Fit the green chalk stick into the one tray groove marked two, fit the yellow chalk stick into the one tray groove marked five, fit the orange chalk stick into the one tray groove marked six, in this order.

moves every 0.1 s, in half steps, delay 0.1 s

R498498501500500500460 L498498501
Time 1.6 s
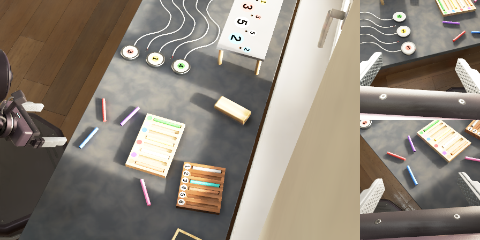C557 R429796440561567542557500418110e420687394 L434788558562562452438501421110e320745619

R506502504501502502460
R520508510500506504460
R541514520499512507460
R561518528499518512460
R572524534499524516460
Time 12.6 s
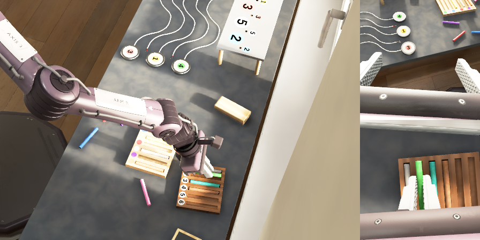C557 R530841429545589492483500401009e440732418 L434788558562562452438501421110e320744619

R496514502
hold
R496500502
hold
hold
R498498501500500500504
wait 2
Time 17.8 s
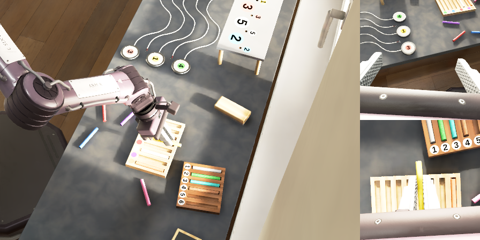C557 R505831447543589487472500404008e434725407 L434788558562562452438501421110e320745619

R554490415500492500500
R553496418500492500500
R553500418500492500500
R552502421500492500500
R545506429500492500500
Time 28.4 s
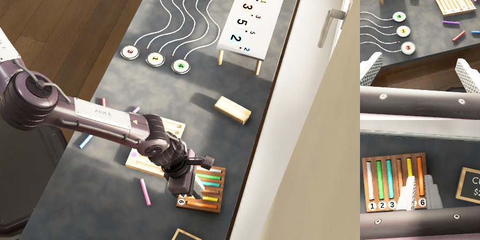C557 R522826409544589492483499401013e433719404 L434788558562562452438501421110e320744619

R478460504
R488480503
hold
hold
hold
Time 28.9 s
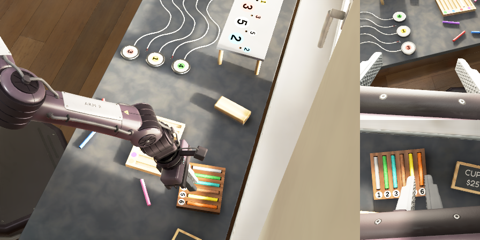C557 R518818409544589492483500401013e429710399 L434788558562562452438501421110e320744619

hold
hold
hold
hold
hold
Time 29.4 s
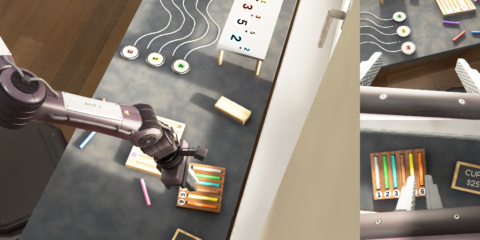C557 R518818409544589492483500401013e429710399 L434788558562562452438501421110e320744619

hold
hold
hold
hold
hold
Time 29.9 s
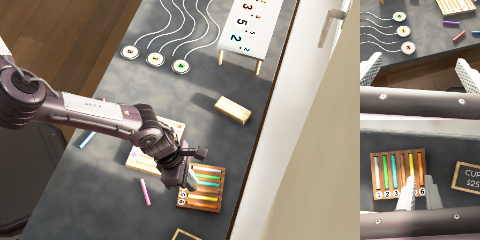C557 R518819409544589492483500401013e429710399 L434788558562562452438501421110e320744619

done
